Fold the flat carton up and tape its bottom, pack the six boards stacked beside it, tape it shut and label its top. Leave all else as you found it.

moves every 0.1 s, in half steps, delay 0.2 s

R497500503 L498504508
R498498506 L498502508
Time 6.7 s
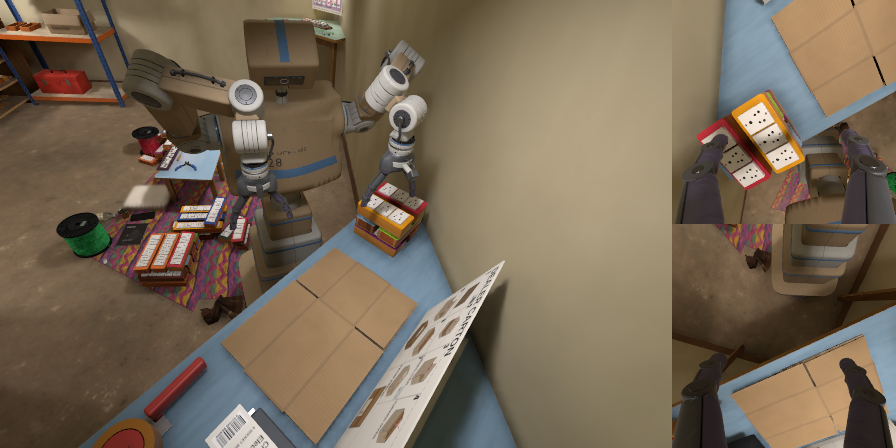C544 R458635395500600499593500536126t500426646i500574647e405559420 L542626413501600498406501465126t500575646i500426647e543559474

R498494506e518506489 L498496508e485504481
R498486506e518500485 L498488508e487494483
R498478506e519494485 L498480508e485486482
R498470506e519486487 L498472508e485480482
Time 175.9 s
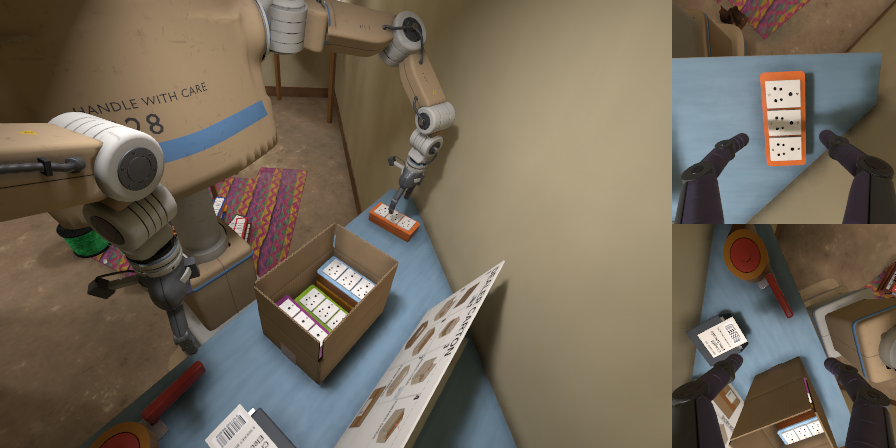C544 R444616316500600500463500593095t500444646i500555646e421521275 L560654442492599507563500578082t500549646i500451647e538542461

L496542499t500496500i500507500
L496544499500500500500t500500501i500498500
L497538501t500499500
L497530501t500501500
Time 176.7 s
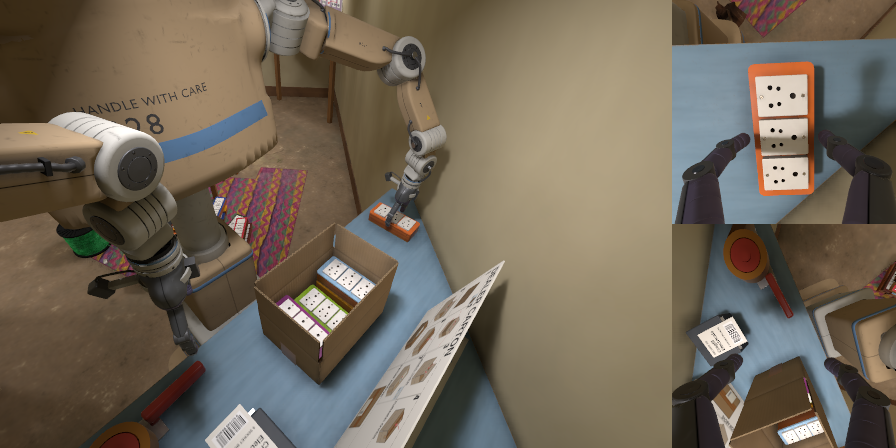C544 R444616316500600500463500593095t500444646i500555646e421521275 L560669442491599507563500578079t500548646i500453647e538552452

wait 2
Lt500495500i500510500
hold
Li500505500
Lt500502500
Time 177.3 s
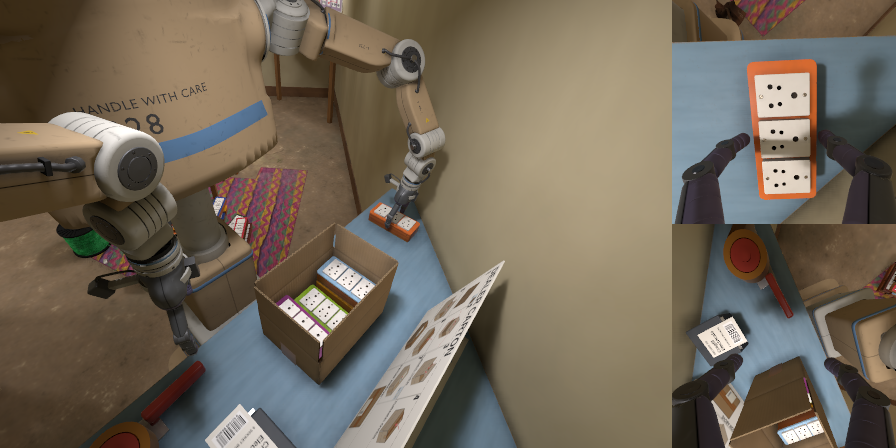C544 R444616316500600500463500593095t500444646i500555646e421521275 L560670442492599507563500578077t500547646i500453647e538553452

Lt500491499i500516498
Lt500479497i500533493
Lt500470494i500543486
Li500541487
Lt500470494
Lt500473495i500537489
L496490499t500474495i500535490
L496480499t500476496i500534491
L497464497i500533491
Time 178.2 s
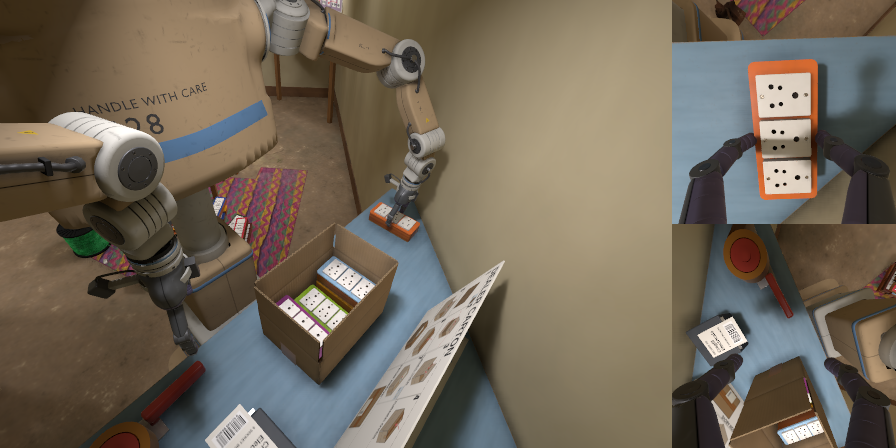C544 R444616316500600500463500593095t500444646i500555646e421521275 L560670442492599507563500578065t500543646i500462647e538553452

L496446492t500477496i500532491
L493428483i500531492
L484418470
L477412455501502503500
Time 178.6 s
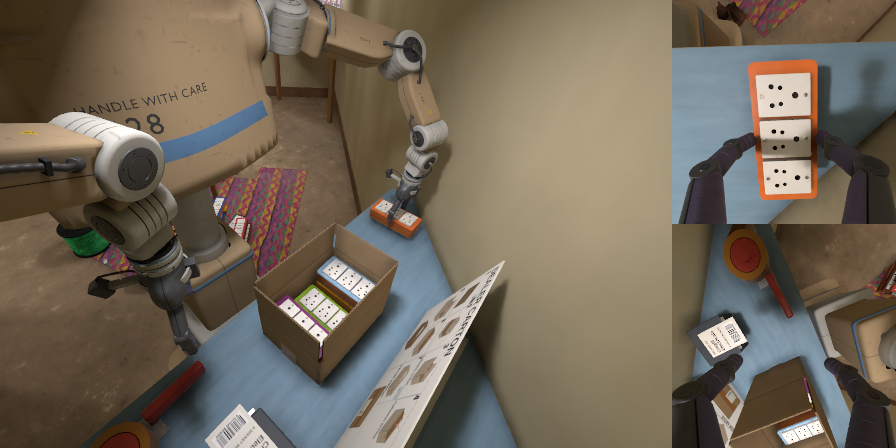C544 R444616316499600500463500593095t500444646i500555646e421521275 L560663441492599507563500578066t500544646i500461647e539548456

L470412438503502503500
L465408426503502503500
L461410425
L460410422501502503500e517464461
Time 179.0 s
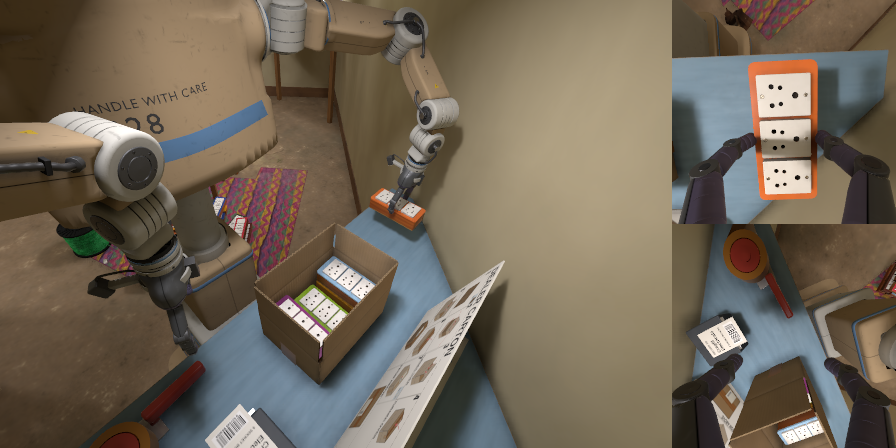C544 R444616316499600500463500593095t500444646i500555646e421521275 L556645431492599507564500577066t500544646i500461647e539539460

Re500500500 L460414420503502505500e518458443
L458420415503502505500e517452428
L451426411e513448420
L446436405501502503500e508448410
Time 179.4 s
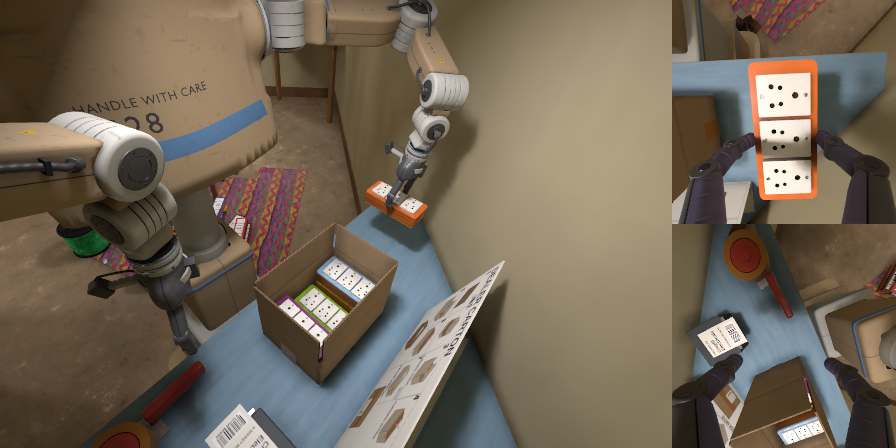C544 R444616316499600500463500593095t500444646i500555646e421521275 L548627414490599509565500576066t500544646i500461647e541531453

L443450404e501458404
L437458402501502503500e495466398
L434468403503500505500e489478396
L431480407503500505500e480478397
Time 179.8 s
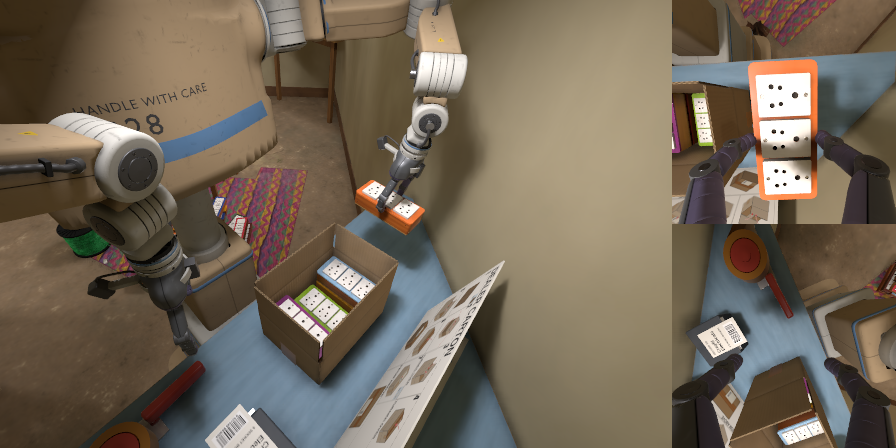C544 R444616316499600500463500593095t500444646i500555646e421521275 L537613394490599510566499575066t500544646i500461647e543521435

L430488410503500505500e472484397
L427492412503500505500e467496399
L423496412503500505500e459506399
L428498418503500505500e456510408
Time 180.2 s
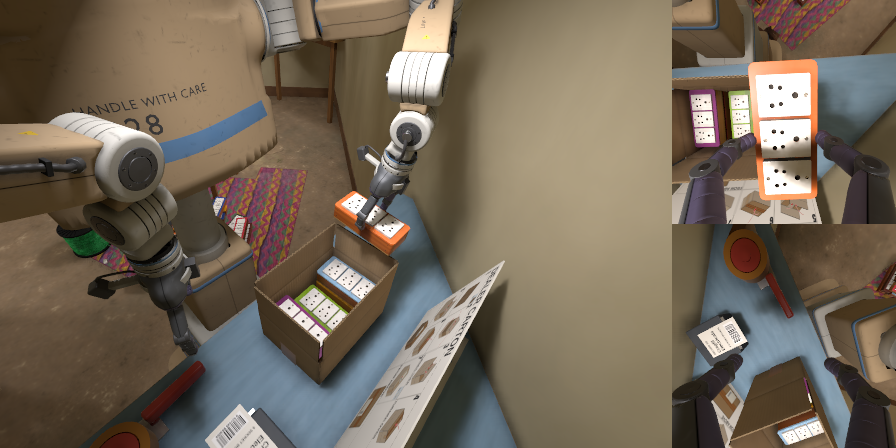C544 R444616316499600500463500593095t500444646i500555646e421521275 L523609373487598513566499575066t500544646i500461647e539515412

L436496425503500505500e454510420
L447496441
L464498461499500502500
L479496479499500502500
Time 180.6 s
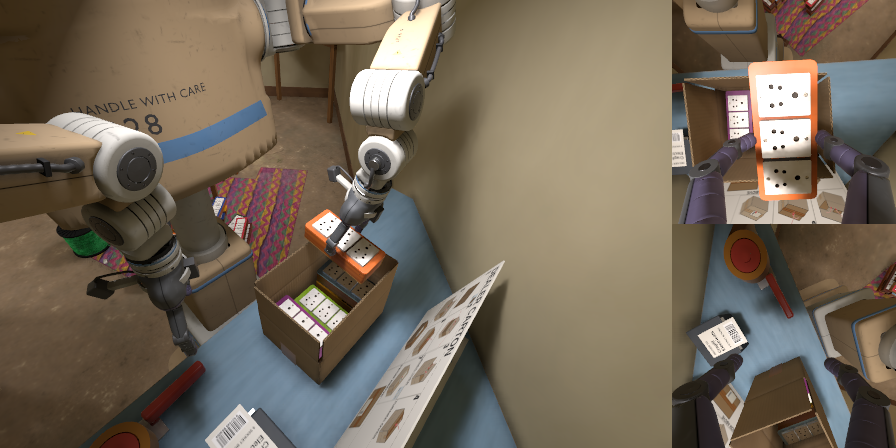C544 R444616315500600500463500593095t500444646i500555646e421521275 L509609357483597516566499575066t500544646i500461647e530517392

hold
hold
hold
hold
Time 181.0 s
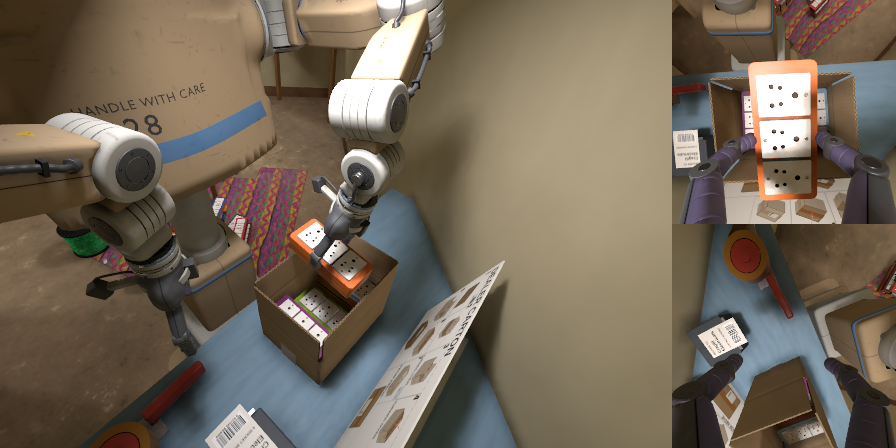C544 R443616315500600500463500593095t500444646i500555646e421521275 L503609349482597517566499575066t500544646i500461647e525518386

hold
hold
L501498504
L500498506
hold
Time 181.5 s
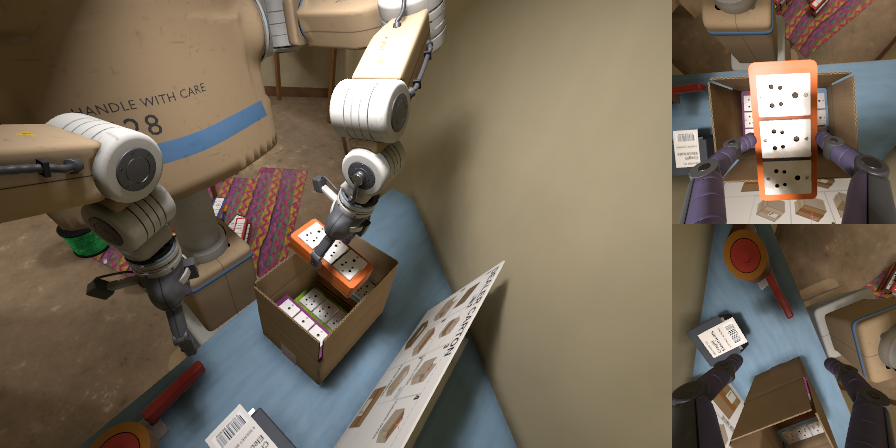C544 R444616315500600500463500593095t500444646i500555646e421521275 L503609349482597516566500575066t500544646i500461647e525518386

hold
hold
L497504501
L498512499
L500526500
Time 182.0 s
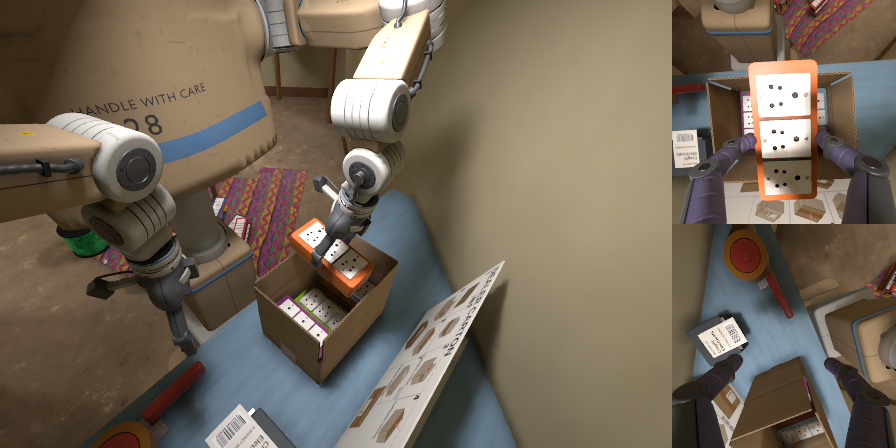C544 R444616315500600500463500593095t500444646i500555646e421521275 L503609349482597516566500575066t500544646i500461647e526518387

L499538502498502499500
L497552501497502497500
L497564503495500496500
L496574505494500494500
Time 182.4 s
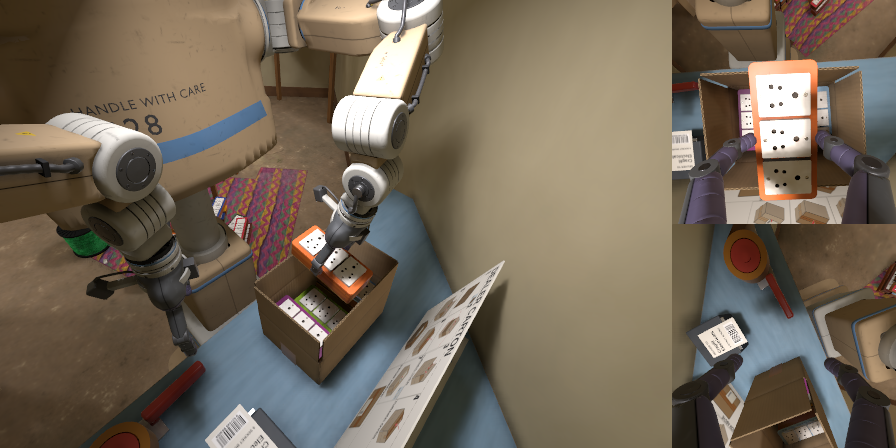C544 R444616315500600500463500593095t500444646i500555646e421521275 L503615349482597516567500575066t500544646i500461647e526522385

L496580505490500491500
L494582506490500491500e494550492
L494578506492500491500
L495570503494500494500
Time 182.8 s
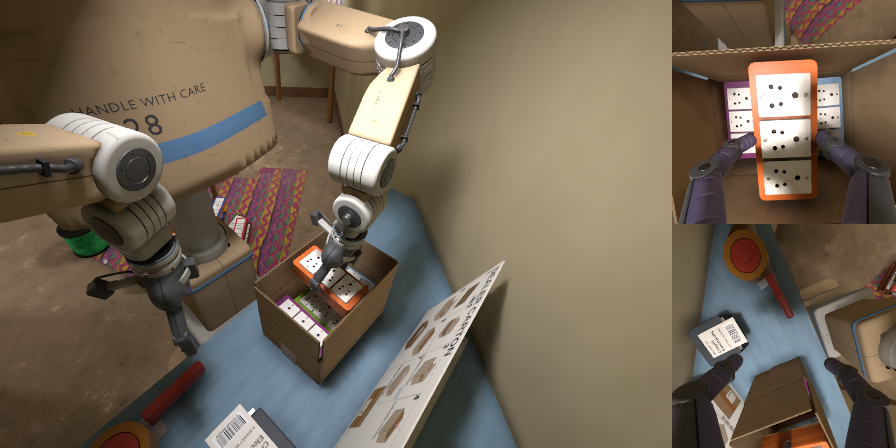C544 R444616315500600500463500593095t500444646i500555646e421521275 L503632349487598512567500574066t500544646i500461647e526533384

L495562503496500494500
L499546504497500497500
L499536504
L499524502
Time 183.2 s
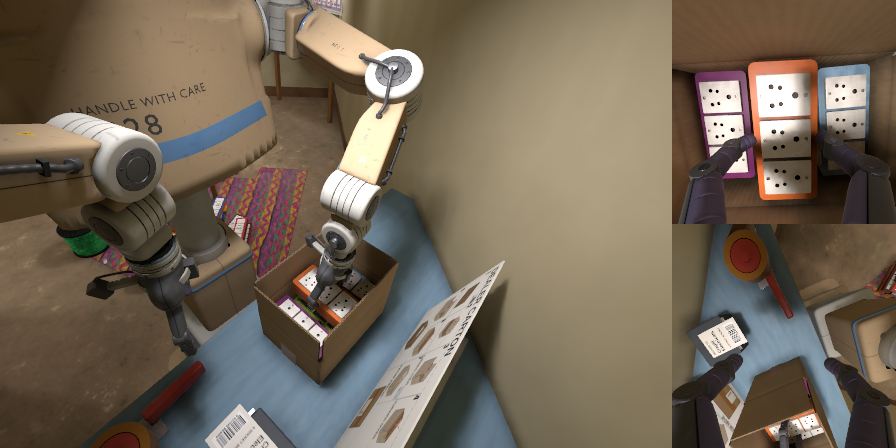C544 R444616315500600500463500593095t500444646i500555646e421521275 L502649349492599508567500574066t500544646i500461647e523544383

L497516501
L497508501
L497504501
hold
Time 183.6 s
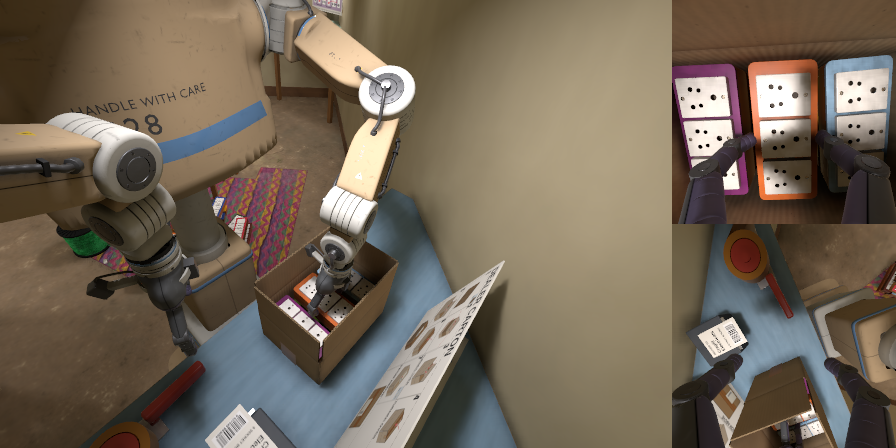C544 R444616315500600500463500593095t500444646i500555646e421521275 L502656349492599507567500574066t500544646i500461647e521549382

L499496504
hold
hold
Lt500483498i500524495
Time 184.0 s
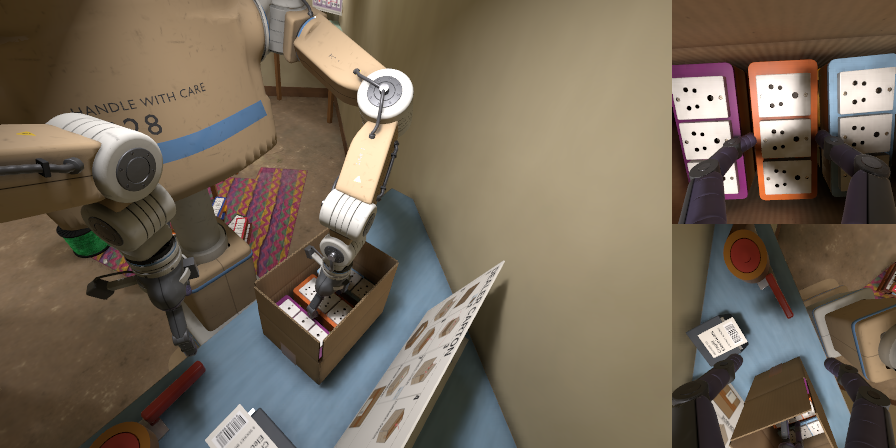C544 R444616315500600500463500593095t500444646i500555646e421521275 L502657349492599507567500574066t500544646i500461647e521550382

Lt500494500i500508499
L497494501t500501500i500499500
L497490501t500503500i500497500
L499482502
L499472502500502500500
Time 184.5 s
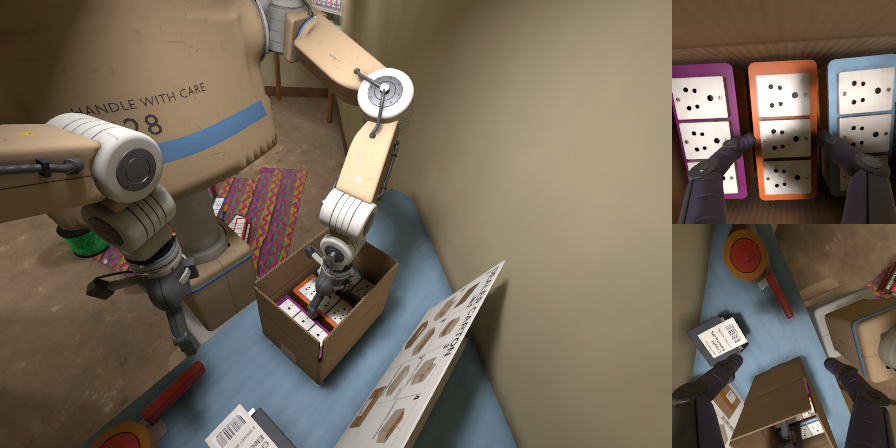C544 R444616315500600500463500593095t500444646i500555646e421521275 L502656349492599507567500574068t500544646i500460647e521550383

L499452502498512499500t500499500i500497500
L499432504494526498500t500498500e516442503
L499416504490544499500i500498500
L499410504487560500500
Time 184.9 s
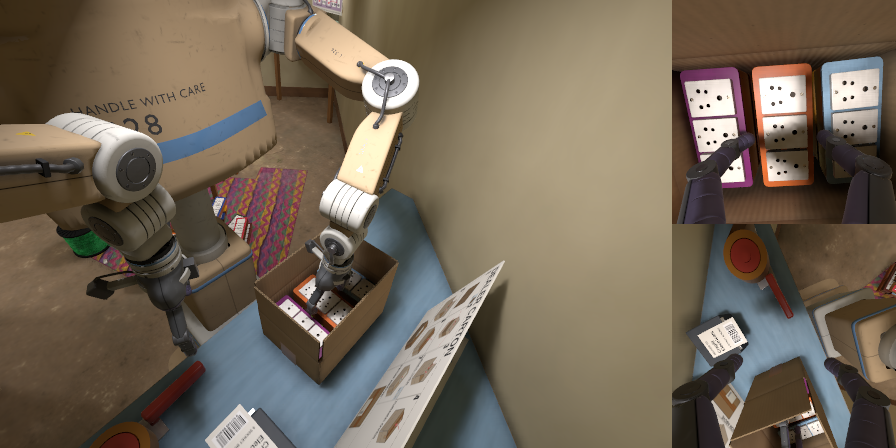C544 R444616315500600500463500593095t500444646i500555646e421521275 L502650349492599507570501572072t500546646i500458647e523545383

L497412503487570502500
L493424502485574501500
L489440503483576501500e510444522
L486456506481576500500e511458525
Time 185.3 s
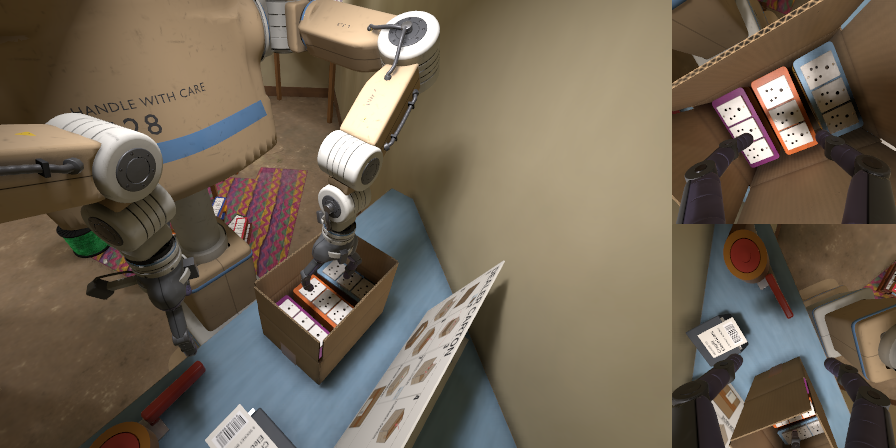C544 R444616315500600500463500593095t500444646i500555646e421521275 L502632349494600500593506537072t500545646i500456647e528528387

L484466505479576500500e512468527
L484474505481572500500
L484476503481568500500
L484478503484560499500
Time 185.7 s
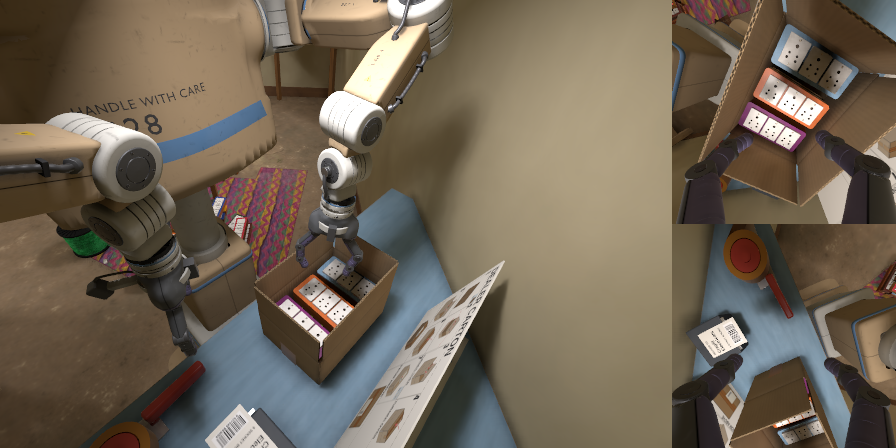C544 R444616315500600500463500593095t500444646i500555646e421521275 L500622350491599489597507479072t500545646i500456647e530518393

L489484503487542500500
L493490502492528499500
L495494503496514501500
hold
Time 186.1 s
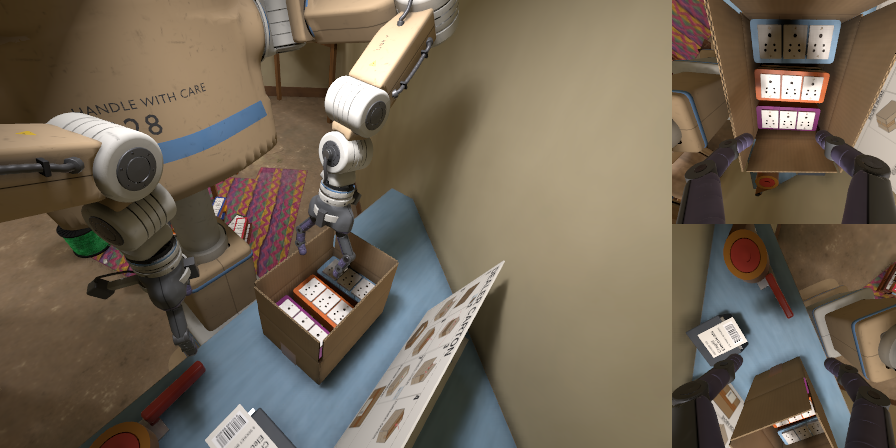C544 R444616316500600500463500593095t500444646i500555646e421521275 L497617350485597482579501439072t500545646i500456647e533515397

hold
hold
B500503501
B500513505
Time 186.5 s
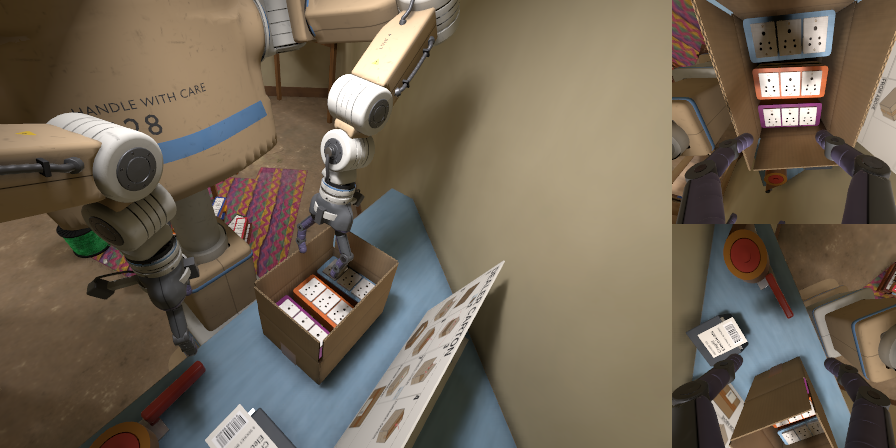C544 R444616316500600500463500593095t500444646i500555646e421521275 L496617350484597481575500434072t500545646i500456647e533515398

B499527510
L506498508500500500500 B498540514
B498548517
B498553519
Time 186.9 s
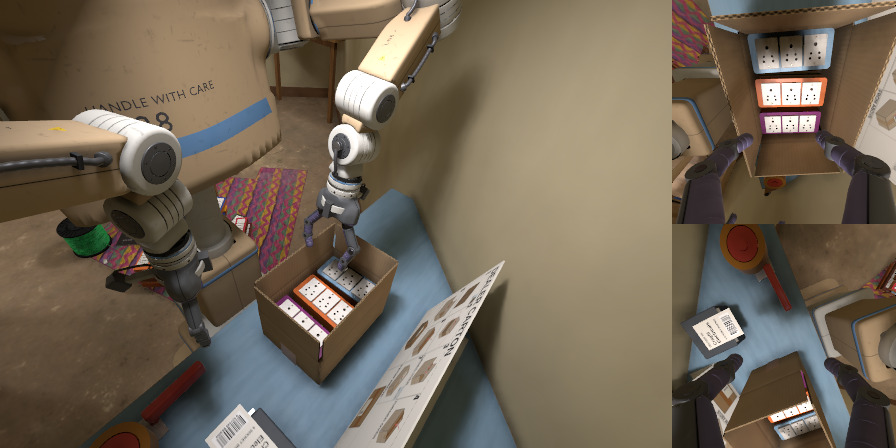C544 R450616321500600500461500592095t500444646i500555646e427521280 L502617357484597482576500436072t500545646i500456647e537515405

B498555520
B498550518
B498544516
B499532512
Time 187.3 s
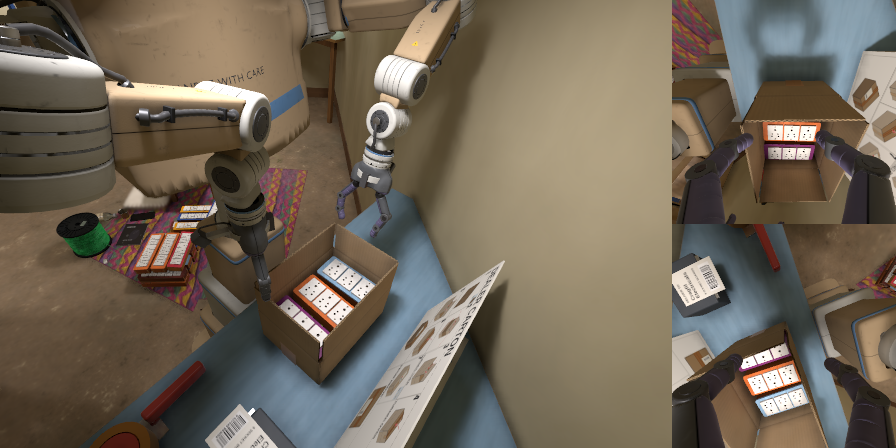C544 R467616340499600500456500590095t500444646i500555646e447521297 L518617378485597480580500440072t500545646i500456647e550515428

B499519507
hold
hold
hold
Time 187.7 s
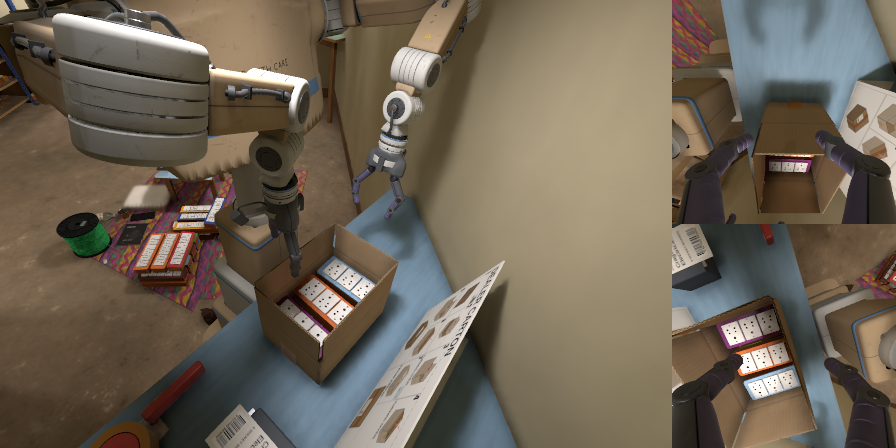C544 R479616353499600500453500588095t500444646i500555646e460521309 L527617393486597480582500443072t500545646i500456647e558515443

hold
hold
hold
hold
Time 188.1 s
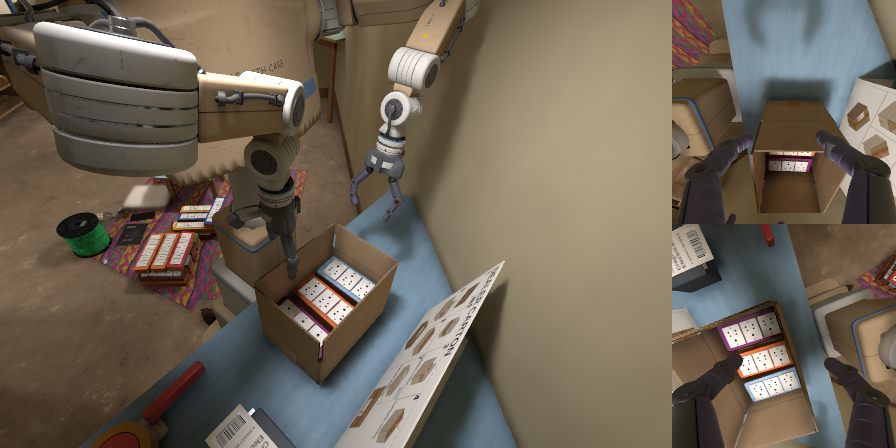C544 R478616352500600500453500588095t500444646i500555646e460521310 L526617392486597480582500442072t500545646i500456647e558515444

hold
R497498495503508499500 L496498499t500495500i500505500
R499498489503516499500 L496500499500502500500t500488500i500512500
R504496480504528499500 L497502497497504501500t500488500i500512500
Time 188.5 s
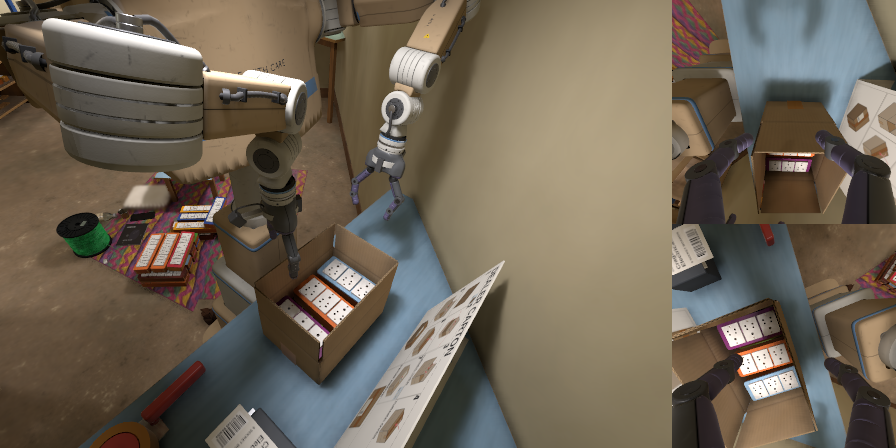C544 R478616352500600500453500589095t500444646i500555646e460521310 L527617392486597480582500442072t500545646i500456647e558515444

R507496473507538498500 L497502495497504501500t500488500i500512500
R507496466509546499500 L497502495497504501500t500488500i500512500
R508496463509550497500 L496504494497506501500t500488500i500512500
R508496463509554497500 L496504492497506501500t500495500i500505500
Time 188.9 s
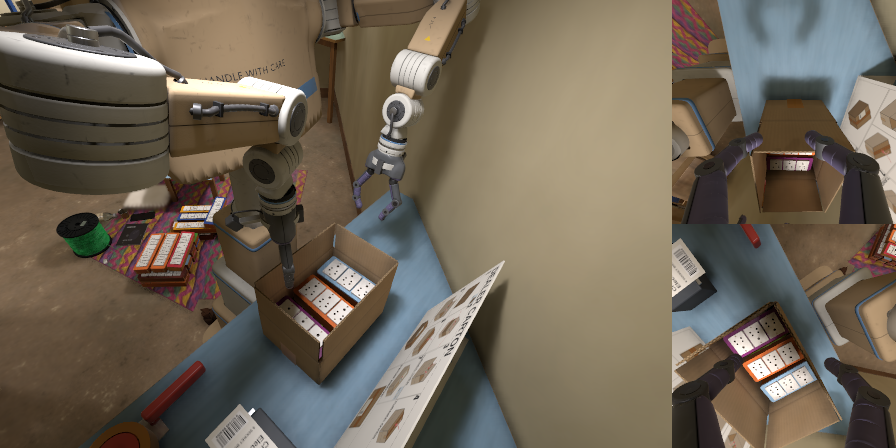C544 R479615347501600504476496597095t500444646i500555646e455522305 L527618391485597479580500440045t500531646i500469647e558516444

R507496464511552497500 L496504492497506501500t500492498i500512497
R507496464511552497500 L496504494497506501500t500496500i500505500
R507496464509552499500 L497504495497506503500t500492498i500512497
R509500465509550499500e462506480 L497508495497504503500t500484494i500522491
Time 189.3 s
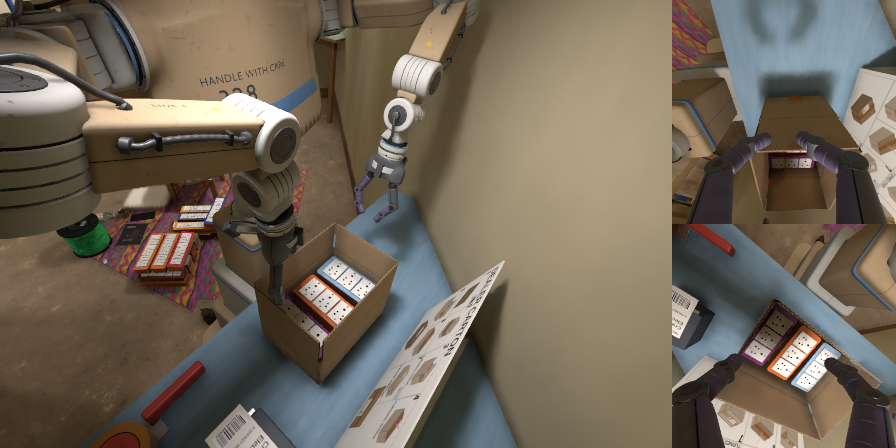C544 R482615339506599512516488598095t500444646i500555646e444525297 L526619389482596478577500437023t500520645i500480646e558518444

R510508468511550497500e462512481 L496514494497504503500t500497499i500506498
R509524471512544495500 L491526489494504504500t500505502i500493503
R509540478514536494500 L486538485492502506500
R515544492513524492500 L482538477492502504500
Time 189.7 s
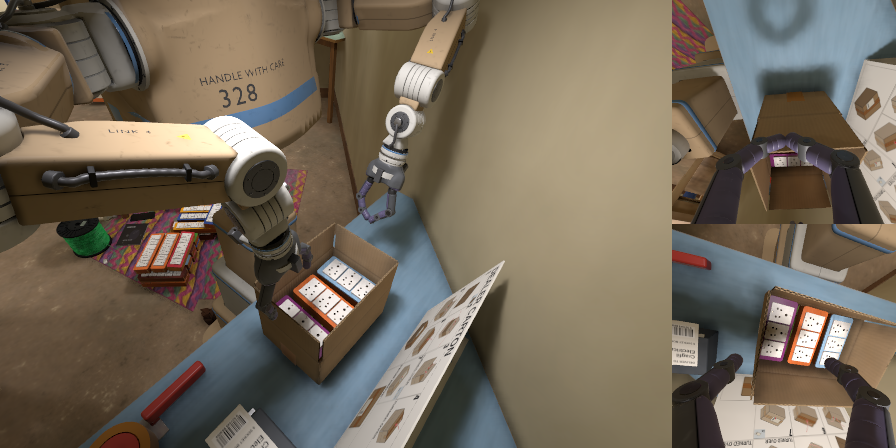C544 R484617331513598516551480583095t500444646i500555646e435527292 L525622387479595477575500434000t500511643i500494642e559520443

R518540508511516493500 L477534474494500504500t500502501
R520524517506508496500 L476520476e495542484
R520506523 L477504480497500501500
R514498521 L483498488
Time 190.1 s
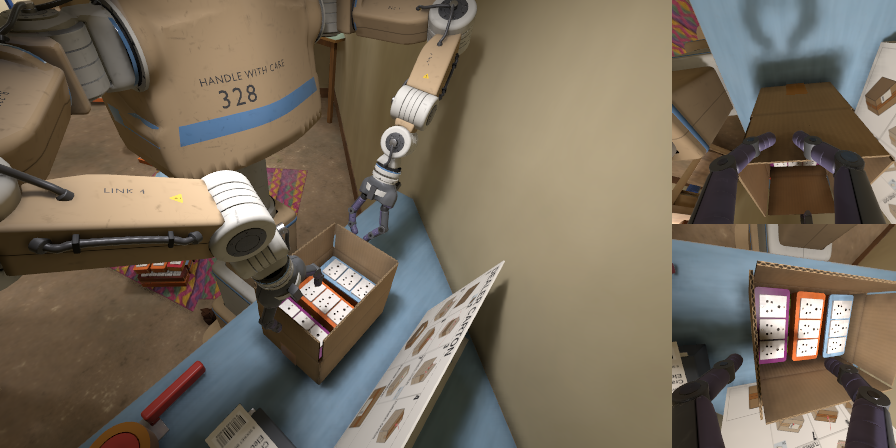C544 R488626330520595523564470571095t500444646i500555646e431536290 L521631382475593473574501433019t500518646i500483646e558529440

R508496513500500500500 L490496493
R502496507
L496496499
Rt500502500
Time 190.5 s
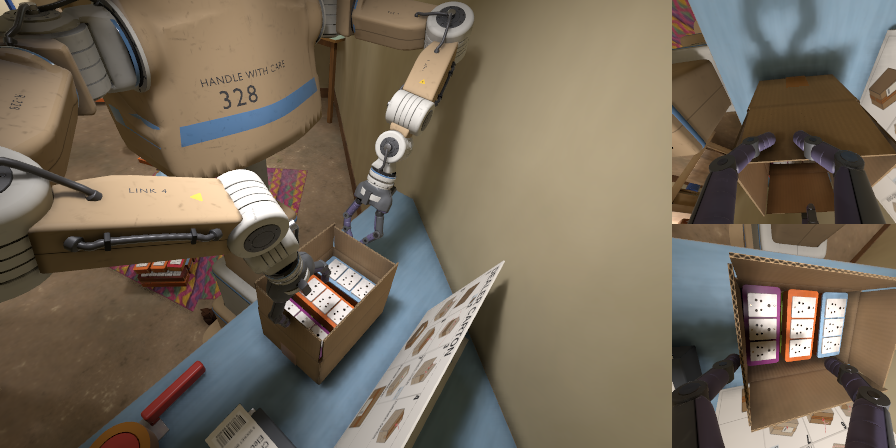C544 R491627333520595523564469571096t500443646i500555646e434537292 L518631379475593473574500433020t500519646i500482647e557533437

hold
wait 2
R501496504t500502501
Rt500503501
hold
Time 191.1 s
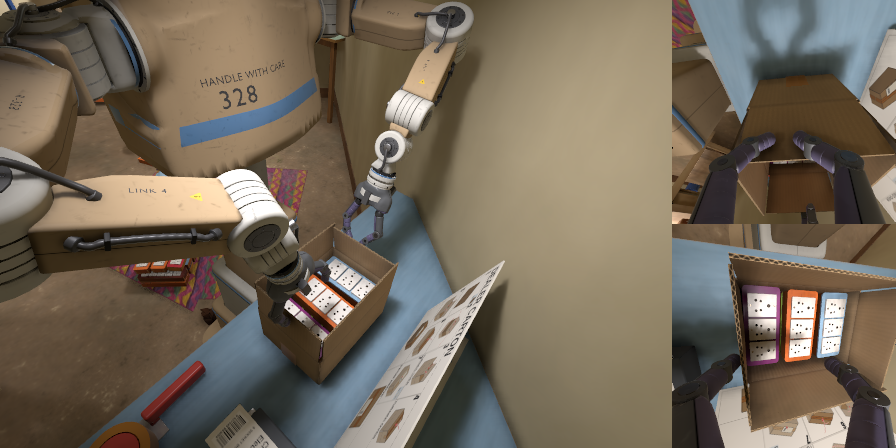C544 R491627333520595523564469571096t500443646i500555646e434537292 L518631378475593473574500433019t500518646i500482647e557533437

hold
hold
R506498506 L493498496
R517500512t500503500 L487500489
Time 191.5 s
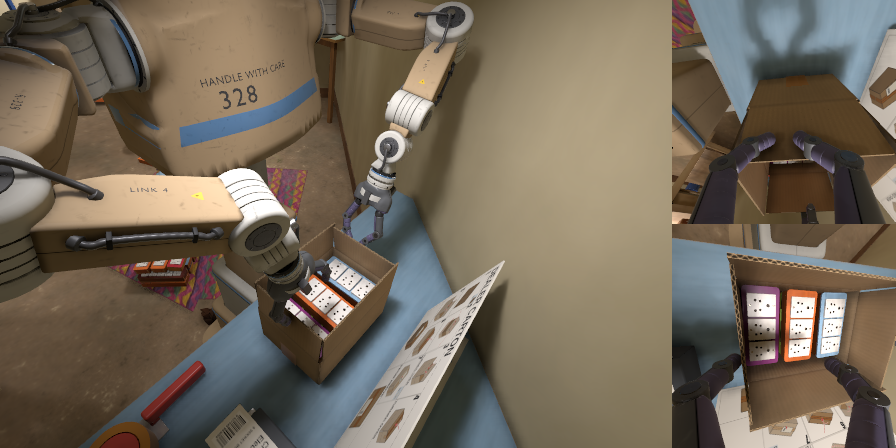C544 R491626333520595523564469571095t500443646i500555646e434537292 L518631378475593473574500433019t500518646i500482647e557533437

R531506514 L479504481
R543510518 L471508474
R551518518498500499500t500505501 L466516468
R557526520496500501500t500507501 L463524465
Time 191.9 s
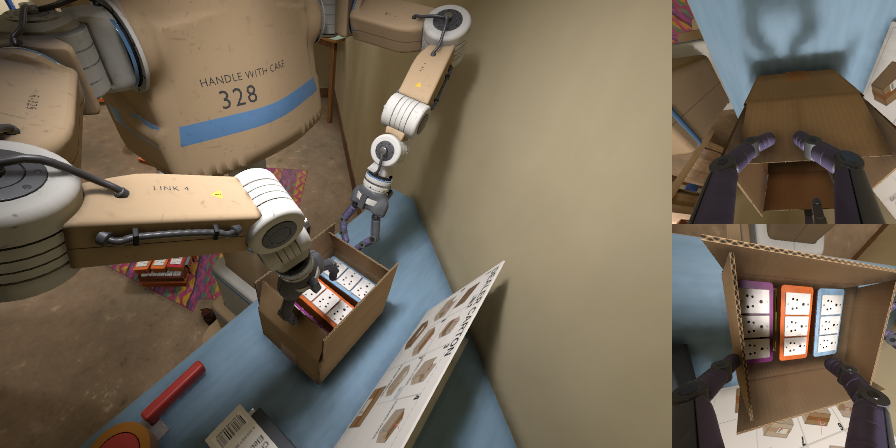C544 R496628335520595523564470571097t500441646i500555646e438538294 L516632375475593473575500433019t500519646i500482647e555534434

R550536520492500504500e569516547 L467530471
R544544520489500509500t500508501 L472536474
R533550521484500512500 L479540481
R522552522481500515500 L483538488
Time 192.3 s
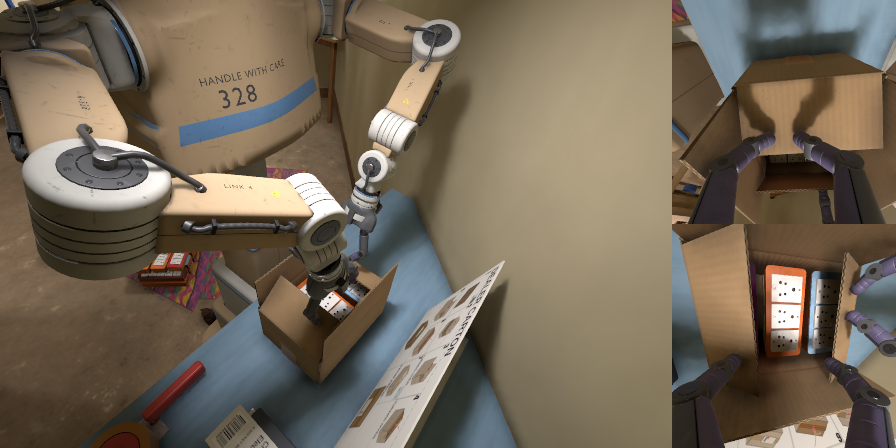C544 R507634338516597518565476572096t500443646i500555646e451541301 L509638368475593473575500433019t500518646i500482647e550539427

R513544517481500515500 L489518494
R506534513483500513500 L494494500501500498500t500502501
R501520509488500511500 L494460506503500497500
R498510506492500506500 L493430510505500497500t500501500
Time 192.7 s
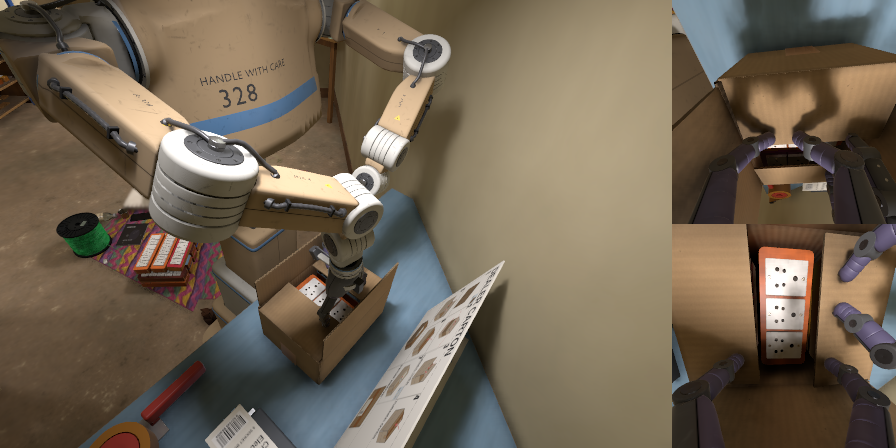C544 R511645341504600505567493574093t500445646i500555646e465546316 L507644365475593473574500433019t500518646i500482647e546545423

Rt500503500 L487412515509500499500e504430495
Rt500502500e503504505 L474410523511500499500t500499500e498428493
R497502503 L456428534512502502500e497446497
Rt500501501i500502501 L442448544511502504500e497466497
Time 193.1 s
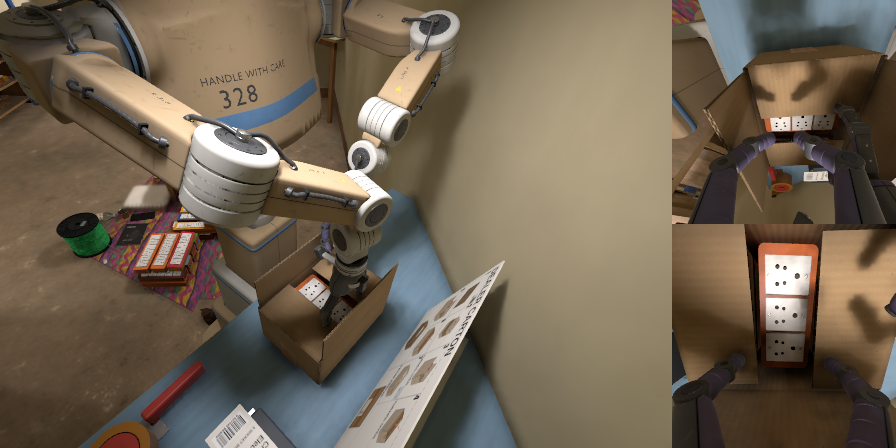C544 R512646341500600500567500574092t500446646i500555646e470547323 L505631367477594476575501433020t500519646i500482647e547535423

L432478556506500506500e495494496
Rt500500501 L431504558504500508500e496510494
L439528554e494536492
Rt500499500 L454544540501500504500e496548494
